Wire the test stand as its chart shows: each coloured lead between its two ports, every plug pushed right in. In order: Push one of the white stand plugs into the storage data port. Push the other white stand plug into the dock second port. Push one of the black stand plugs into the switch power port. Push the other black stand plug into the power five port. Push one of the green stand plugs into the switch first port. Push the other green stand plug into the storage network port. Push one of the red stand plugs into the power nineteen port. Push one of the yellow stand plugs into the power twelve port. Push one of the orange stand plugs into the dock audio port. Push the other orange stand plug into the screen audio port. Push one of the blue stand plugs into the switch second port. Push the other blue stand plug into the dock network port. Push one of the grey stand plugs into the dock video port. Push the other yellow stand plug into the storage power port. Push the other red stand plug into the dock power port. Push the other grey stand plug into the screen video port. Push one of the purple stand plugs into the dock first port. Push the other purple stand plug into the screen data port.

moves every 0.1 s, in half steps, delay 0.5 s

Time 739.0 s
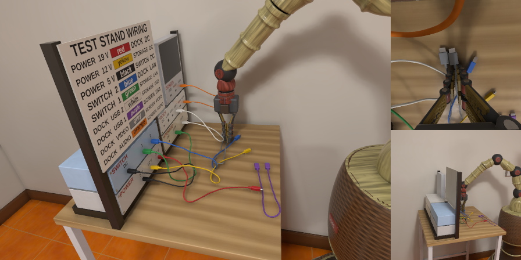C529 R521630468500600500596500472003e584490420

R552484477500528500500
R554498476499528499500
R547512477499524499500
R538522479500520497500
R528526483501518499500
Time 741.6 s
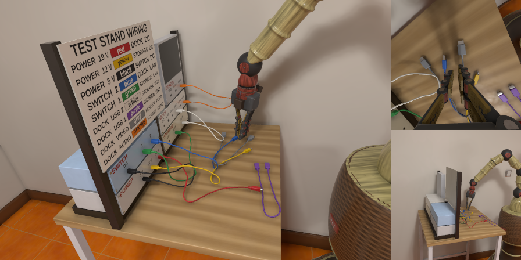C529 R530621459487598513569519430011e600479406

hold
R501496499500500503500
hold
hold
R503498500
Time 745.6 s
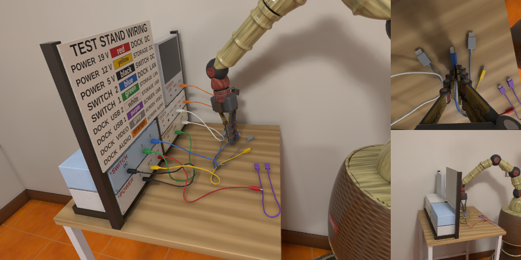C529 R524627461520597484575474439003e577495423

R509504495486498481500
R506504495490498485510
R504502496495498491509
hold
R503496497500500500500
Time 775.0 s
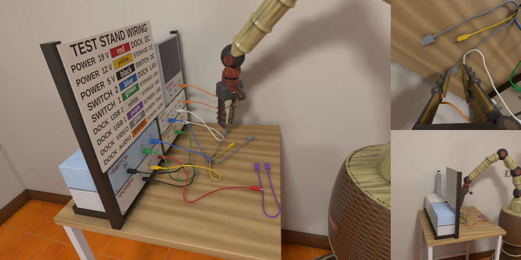C529 R520615476493597522405500468028e590479413

R500520500503526500500
R501518499501512501500
R503514497500504500500
hold
R501496499
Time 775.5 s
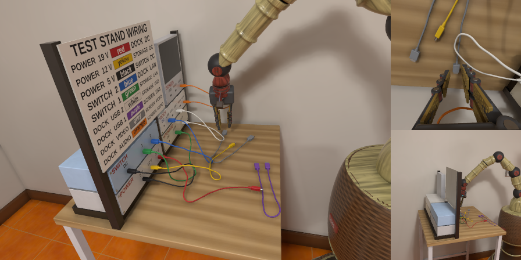C529 R519621480506596527402500521028e581486416

hold
R501496499
R501500499
R500504500
R500506500499498501500
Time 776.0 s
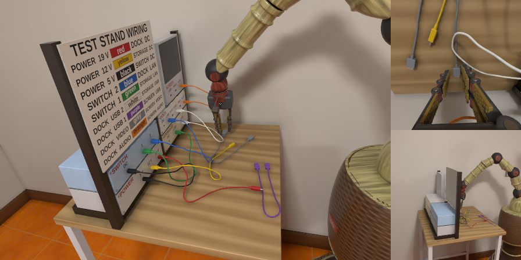C529 R519624480508596527404500527028e579488417

R500508500
R503508500
R501508499
R501506499
R500504497
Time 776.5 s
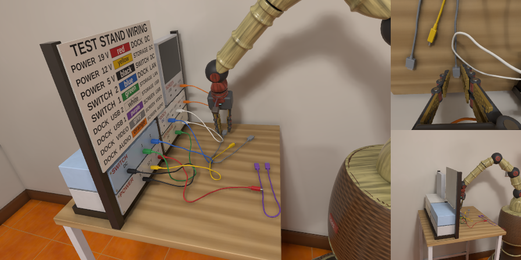C529 R518625480508596527404500526028e579488417

R501502499
R501502499
R503504497
R502504496
R501496499
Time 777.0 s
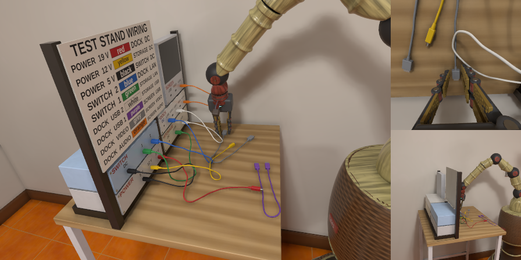C529 R518628480507596526403500526028e578490419

hold
R501496499
hold
hold
hold
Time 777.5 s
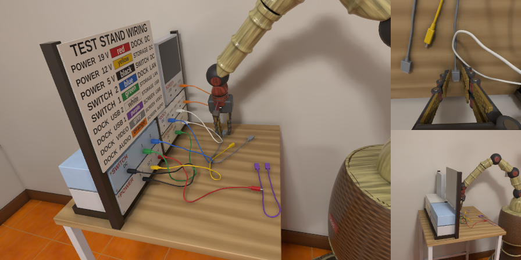C529 R518628480507596527403500526028e577490419

R502496496
R502496496500500500472
hold
hold
hold
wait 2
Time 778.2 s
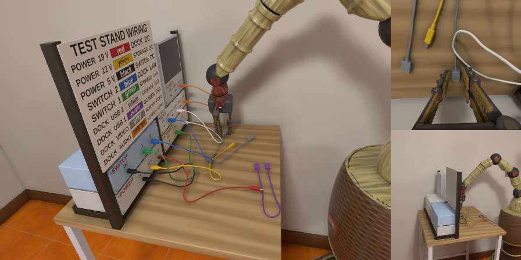C529 R518628480507596526403500526028e577490419

hold
hold
hold
hold
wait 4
R503496497
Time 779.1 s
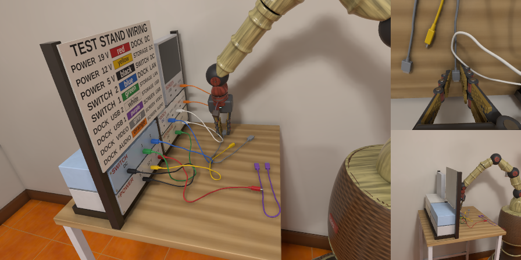C529 R518628480507596526403500526020e577490419

R513488494
R525476489500498500500
R539464481500488500500
R548452473500476500500
R541430468500462497500
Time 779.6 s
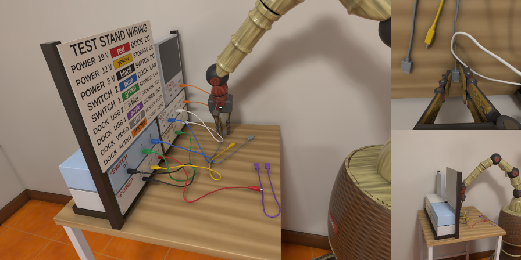C529 R518628480507596526403500526019e577490419

R525410467500450497500
R507400469499442496500
R493400474499438496500
R474404486499438496500
R456414499500436497500
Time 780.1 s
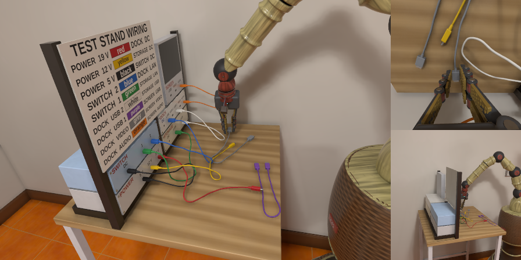C529 R526621476503596527401499514019e589480412

R440428514500436497500
R428446524500436500500
R417462534500436500500
R416478541503436500500
R417504545503440500500
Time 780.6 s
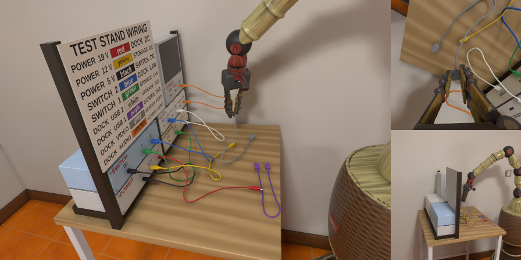C529 R525596470492596526408502462019e602470403

R422524545501444501500
R432534542503454503500
R444530536503466503500
R453524529503478503500
R462518523
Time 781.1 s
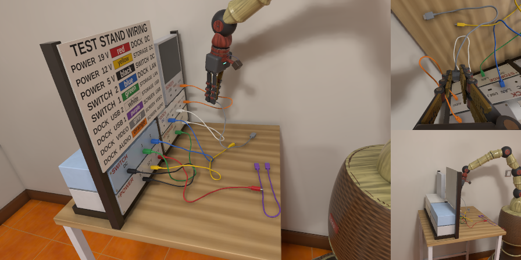C529 R505587479481596518443504418019e593475411

R471510518501496501500
R480504510
R490498504
hold
hold
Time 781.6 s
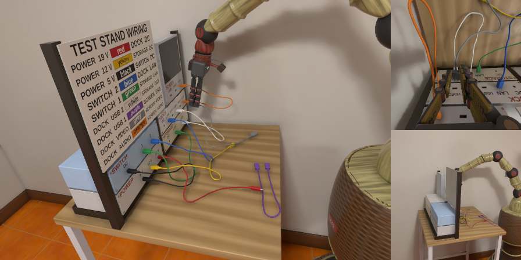C529 R489595489476596511472504404019e581486422

hold
hold
hold
hold
R501496499
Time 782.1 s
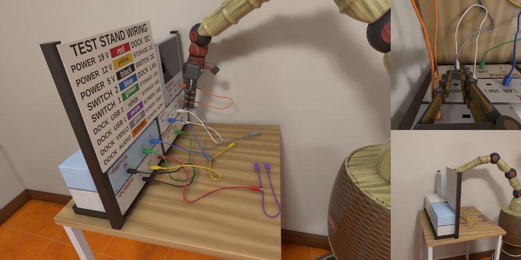C529 R485596491475596511473504404019e579488424

hold
hold
hold
hold
hold
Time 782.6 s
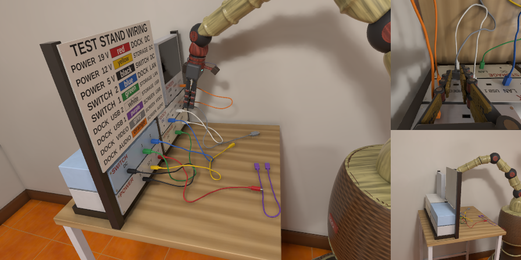C529 R485596491475596511473504404019e579488424

hold
hold
hold
hold
R497496500
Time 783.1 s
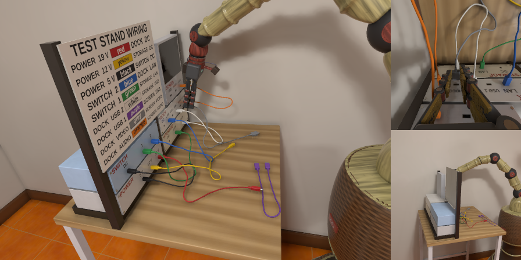C529 R485596491475596511473504404019e579488424

R493496501503498500500
R491496502
R493496501
R493496501
R493496501
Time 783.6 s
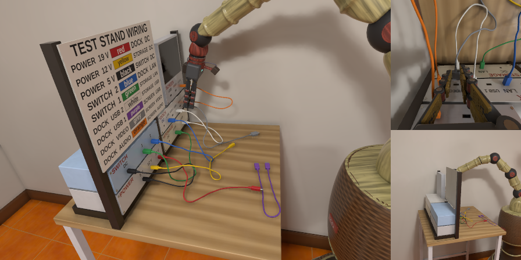C529 R485596491475596511473504404019e578488424

R493496501
R494496500
R492496500
R489496502
R486496502
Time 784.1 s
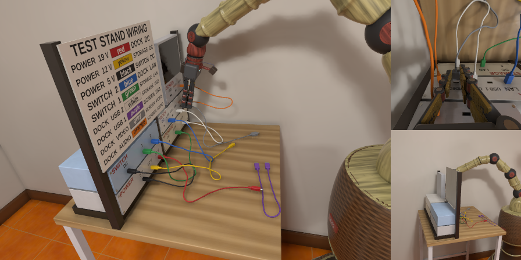C529 R482596492475596512474506404019e577490424

R481496503
R480496505
R477496504
R476496506
R473494506
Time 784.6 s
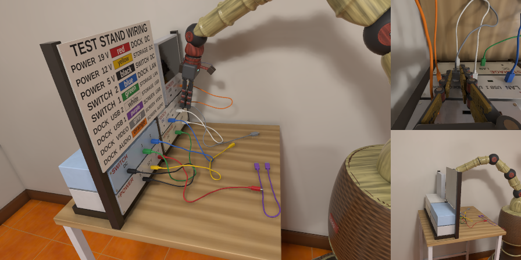C529 R481596492476596512474505404019e575491425

R477494504
R480494502
R479494503
R476494503
R474494504
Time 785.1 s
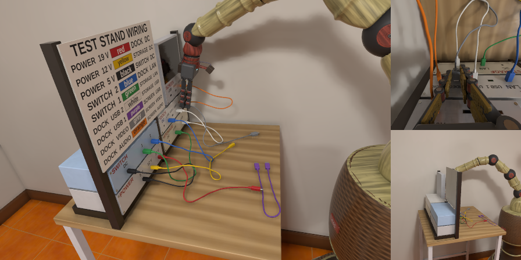C529 R480596493478597511474505404020e573493426

R499498499500500500500
hold
hold
hold
hold
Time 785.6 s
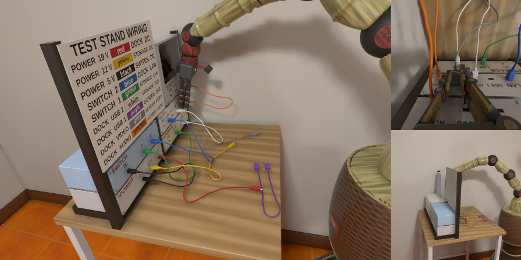C529 R479596493478597511475505403019e572494427

hold
R500498497
hold
hold
R503496497500500500500
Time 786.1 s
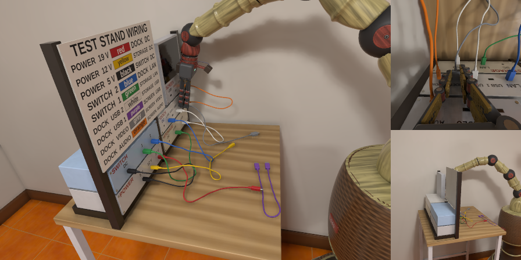C529 R479596493479597511475506403019e573493426

hold
hold
hold
R503496497500500500510
R503496497500500500505
hold
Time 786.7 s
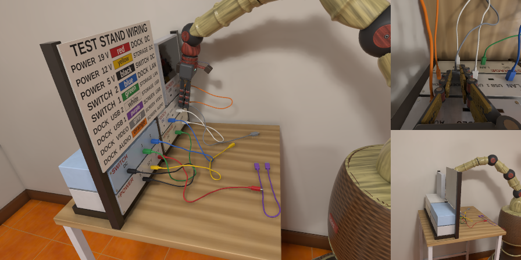C529 R479596493478597511475506403019e574493426

hold
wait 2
R507492496500502500500
R522488488500506500500
R536478481500516500500
R544464469499534501500
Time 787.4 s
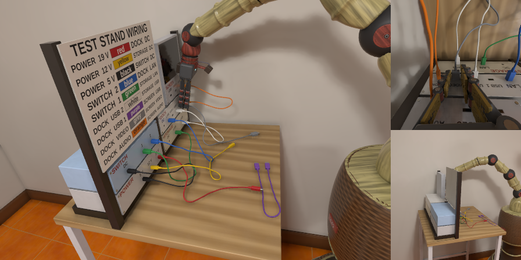C529 R479596493478597511475505403027e574492426

R546460459499550501495
R553478448497564500500
R556500442496572498500
R554514444496576498500
R553516448497578500500
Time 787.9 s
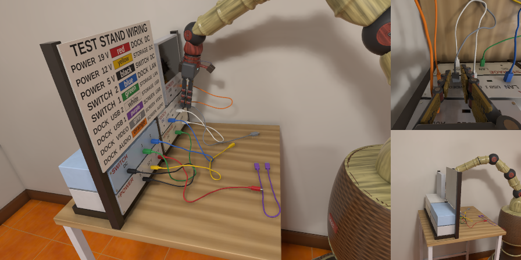C529 R484594491479597513467505406024e579487422

R552518451497578500500
R551518449497578500500
R550524450497578500500
R547530453499578501500
R545536457499578501500
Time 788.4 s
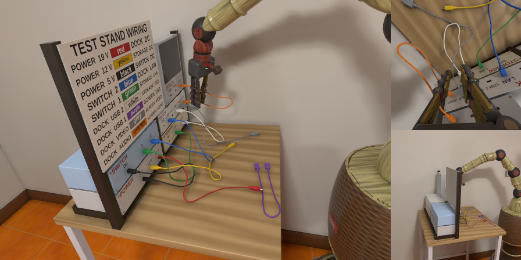C529 R497592478488597521419503441020e586479411

R543542459499576501500
R540548461499574501500
R537554464499570501500
R531558469499562501500
R526558475499552501500
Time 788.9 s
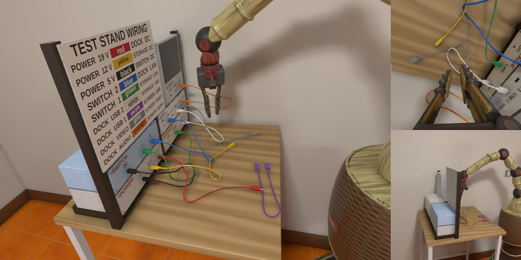C529 R510599465503597523400501507019e587478406

R521554481500536500500
R515548487500522500500
R507536493
R503524497
hold
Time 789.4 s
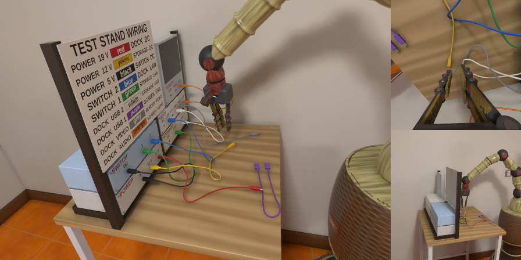C529 R519613457514597517422500563019e582482407

R501500499
hold
hold
R501498499
R501502499
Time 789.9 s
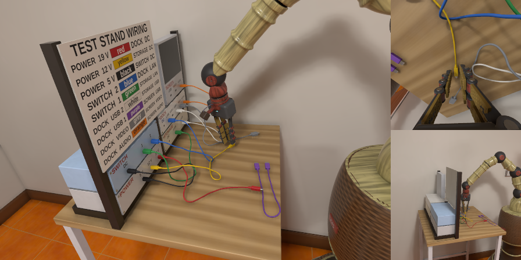C529 R521624455517597515432500573019e579485409

R503504500501500501500
R506506500500500503500
R506506500
R503508500
R500508500
R500506497
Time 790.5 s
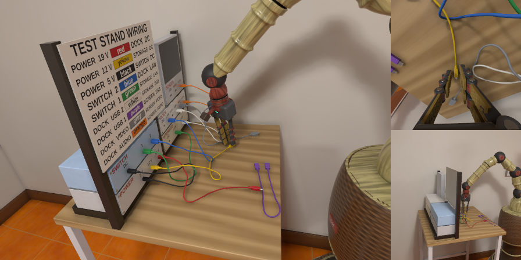C529 R521625455516598515432500573019e578486409

R503504497
R503502497
R501502499
R501502499
R501504499
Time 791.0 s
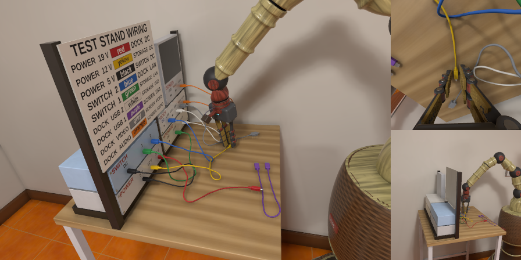C529 R521628455515598515432500573019e578487410

R501496499
hold
hold
R503498497
hold
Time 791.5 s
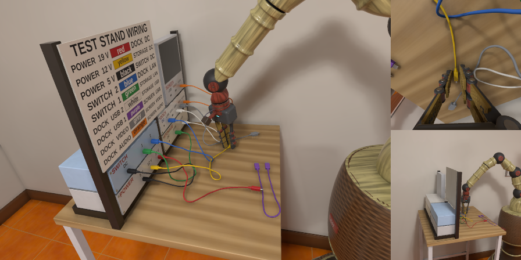C529 R521629455515598515432499573019e577487410

hold
R501496499500500500481
hold
hold
hold
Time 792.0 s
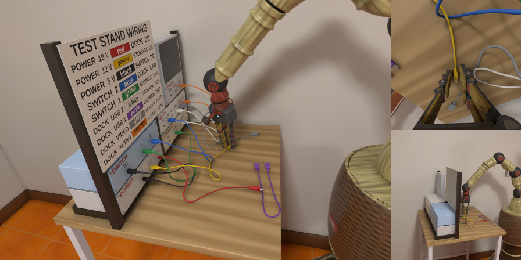C529 R521629455515598515432499573019e577487410

hold
hold
hold
hold
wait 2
R503494497
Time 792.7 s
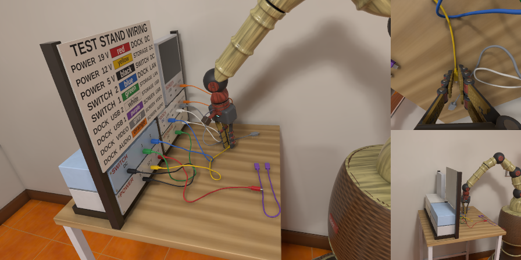C529 R521629455515598515432500573011e577487410

R500480497
R496464496500494500500
R488446492499480499500
R478436487497466497500
R468430483497452494500
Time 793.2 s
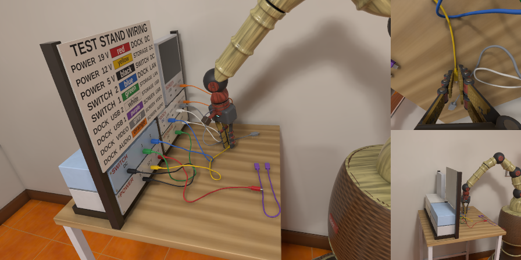C529 R521628455515598515432500573010e577487410

R462432478496444493500
R458438474496440493500
R456446469496438493500
R455454468498438491500
R454460466499438490500
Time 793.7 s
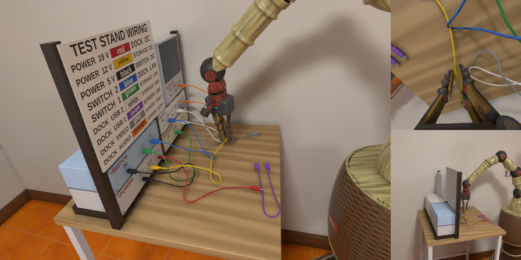C529 R518617453514598516420501560010e581483407

R454466466500438492500
R451468469500438492500
R450470475502438493500
R446472479502438493500
R443476487503438495500
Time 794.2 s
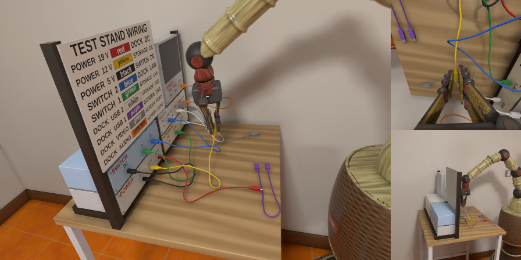C529 R505603445511597521401510504010e581480400

R441482497503438495500
R446498511505438493500
R452518521506438495500
R460536527507440496500
R471550531507444499500
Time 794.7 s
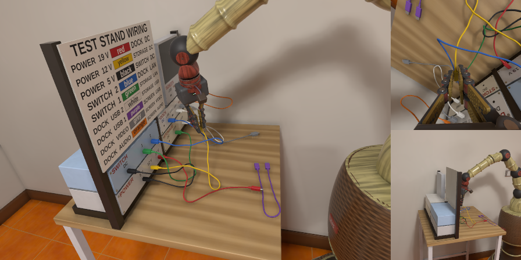C529 R491596439505596527415518451010e577481396

R477556531507450499500
R481556530506458500500
R486550526503472500500
R489544521501484501500
R494534514
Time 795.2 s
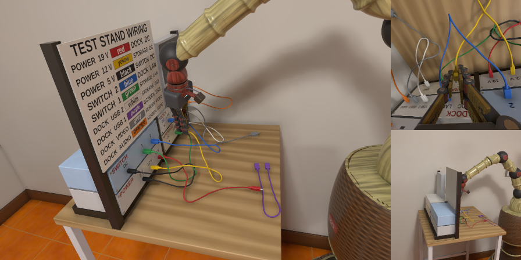C529 R478602444494595531453525415010e571485398

R497522508
R501508504
R501500501
hold
hold
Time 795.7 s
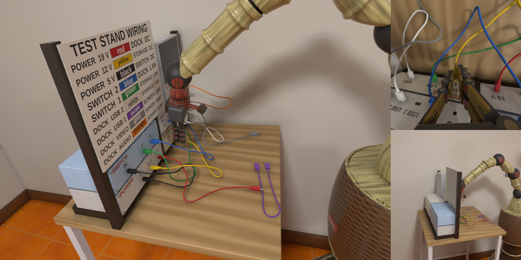C529 R474615450488594531474527407010e567490401

hold
hold
hold
R499496501
R494496503501498499500
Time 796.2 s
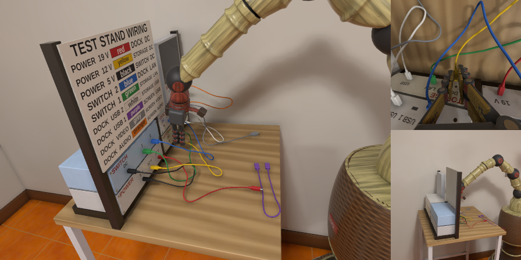C529 R474617451487594531474527407010e565492402

R490496504
R491496502
R494496503501498501500
R494496503
R494496503
R493498501
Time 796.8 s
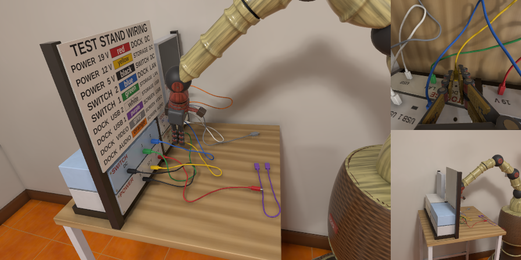C529 R472617452487594532475528407010e564493403

R493498501
R490496501
R489496502
R486496502
R486496502
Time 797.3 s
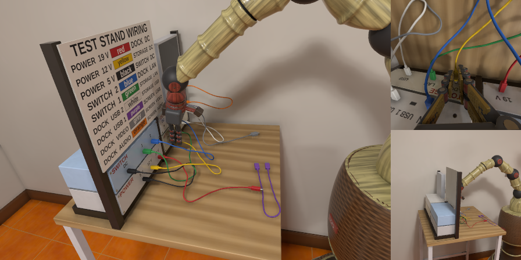C529 R470617452487594532475528407010e563494403

R486496502
R483496502
R486494502
R486494502
R483494502
